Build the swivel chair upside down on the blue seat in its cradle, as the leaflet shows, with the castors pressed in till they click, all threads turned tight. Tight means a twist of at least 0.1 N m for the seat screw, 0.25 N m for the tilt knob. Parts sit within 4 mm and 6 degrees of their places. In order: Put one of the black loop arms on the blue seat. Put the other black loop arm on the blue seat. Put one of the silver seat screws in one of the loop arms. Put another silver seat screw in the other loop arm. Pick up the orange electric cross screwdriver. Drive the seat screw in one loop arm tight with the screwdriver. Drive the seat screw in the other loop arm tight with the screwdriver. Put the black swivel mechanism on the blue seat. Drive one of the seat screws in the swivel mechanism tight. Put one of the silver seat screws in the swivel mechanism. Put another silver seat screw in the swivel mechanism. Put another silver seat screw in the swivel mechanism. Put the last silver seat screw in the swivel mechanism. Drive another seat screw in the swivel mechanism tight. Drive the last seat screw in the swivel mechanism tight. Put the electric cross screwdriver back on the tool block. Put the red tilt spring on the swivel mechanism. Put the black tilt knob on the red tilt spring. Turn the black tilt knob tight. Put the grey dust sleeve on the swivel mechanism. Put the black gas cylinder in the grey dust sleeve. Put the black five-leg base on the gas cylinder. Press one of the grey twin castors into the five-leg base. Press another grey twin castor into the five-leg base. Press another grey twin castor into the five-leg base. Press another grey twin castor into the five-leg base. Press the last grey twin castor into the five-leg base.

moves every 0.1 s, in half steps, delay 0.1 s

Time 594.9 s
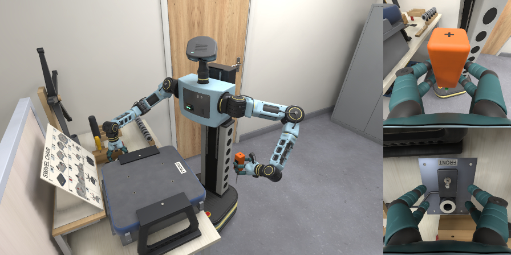C531 R383717516504600494409501458074t519455631i519545631m481545631r481455631e413665589 L563704484446540574581500559035t518527630i519476630m481475630r481526631e624632493

Li503538480m503540478r503459478
Li503538480m503540478r503459478
Li503538480m503540478r503459478
R501500502 Li503538481m503540479r503459478
Li503538481m503540479r503459478
Li503538480m503540478r503459478
Li503538480m503540478r503459478
Li503538480m503540478r503459478
Li503538480m503540478r503459478
Li503538480m503540478r503459478
Li503538480m503540478r503459478
R502498504 Li503538480m503540478r503459478
Li503538480m503540478r503459478
Li503538480m503540478r503459478
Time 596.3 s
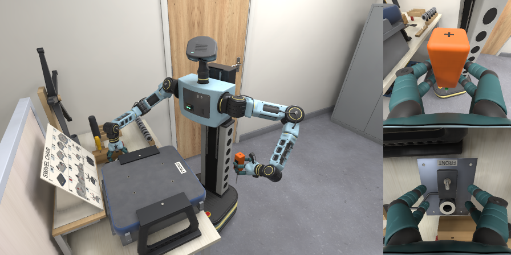C531 R383717516503600494409500458074t519455631i519545631m481545631r481455631e413665589 L563704484446540574581500559035t518527630i519476630m481475630r481526631e624632493

Li503538480m503540478r503459478
Li503538480m503540478r503459478
Li503538480m503540478r503459478
Li503538480m503540478r503459478
R501508502 Li503538480m503540478r503459478
R500528500 Li503538480m503540478r503459478
R500548500 Li503538480m503540478r503459478
R500558500 Li503538480m503540478r503459478
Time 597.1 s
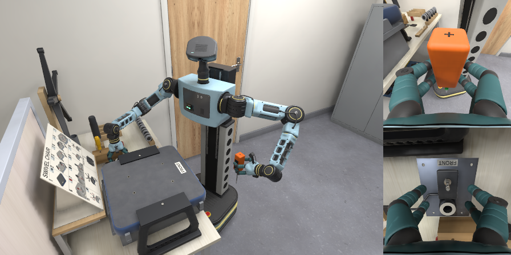C531 R383722516503600494409500458074t519455631i519545631m481545631r481455631e414666589 L563704484446540574581500559035t518527630i519476630m481475630r481526631e624632493

R500558500 Li503538480m503540478r503459478
R500556500 Li503538480m503540478r503459478
R502550499 Li503538480m503540478r503459478
R502544499 Li503538480m503540478r503459478
R502538499e512516489 Li503538480m503540478r503459478
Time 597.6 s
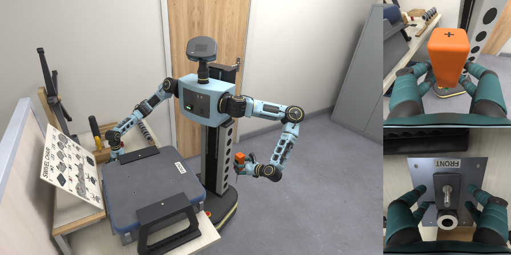C531 R383732515503600494409500458074t519455631i519545631m481545631r481455631e415669587 L563704484446540574581500559035t518527630i519476630m481475630r481526631e624632493

R502530499 Li503538480m503540478r503459478
R502524499 Li503538480m503540478r503459478
Li503538480m503540478r503459478
Li503538480m503540478r503459478
Li503538480m503540478r503459478
